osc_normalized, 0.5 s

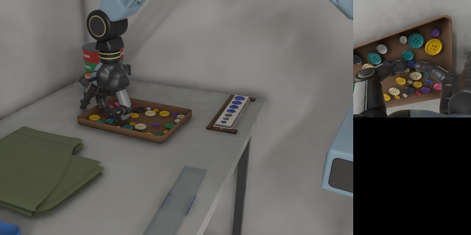R 788 48 8, 1 -1 -100, 96 -27 1, 14, tips 0 -21 157, 30 121 160, 0 16 160, -30 122 159. Base. Camera 107 836 479, 46 -78 -42, -86 -51 0

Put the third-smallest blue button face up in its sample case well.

[-0.007, 0.002, 0.224, 0.000, 0.000, 0.000, 0.87, 0.000, 0.008, -0.004, 0.000, -0.019, 0.015, 0.000, -0.015, -0.005, 0.000, -0.021, 0.013, 0.000, 0.000, 0.000]
